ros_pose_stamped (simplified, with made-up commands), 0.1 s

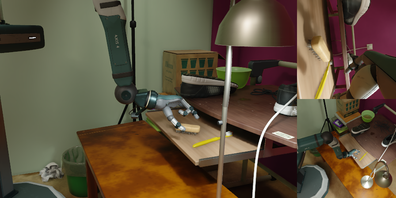R 649 249 606, 74 -12 -66, 46 80 38, 38, tips 15 10 124, 15 83 126, 6 44 74. Camera 799 -620 915, -31 92 -25, 95 32 0
pose: {position: {x: 0.6493, y: 0.2486, z: 0.6064}, orientation: {x: 0.306, y: 0.858, z: 0.075, w: 0.405}}
gripper: {position: 0.0383}
thumb: {thumb_x: 0.0147, thumb_y: 0.0101, thumb_z: 0.1244}
index: {index_x: 0.0150, index_y: 0.0832, index_z: 0.1256}
middle: {middle_x: 0.0063, middle_y: 0.0436, middle_z: 0.0742}

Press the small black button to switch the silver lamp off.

pose: {position: {x: 0.6550, y: 0.2250, z: 0.6107}, orientation: {x: 0.373, y: 0.843, z: 0.115, w: 0.371}}
gripper: {position: 0.0385}
thumb: {thumb_x: 0.0146, thumb_y: 0.0103, thumb_z: 0.1244}
index: {index_x: 0.0150, index_y: 0.0833, index_z: 0.1256}
middle: {middle_x: 0.0061, middle_y: 0.0431, middle_z: 0.0740}
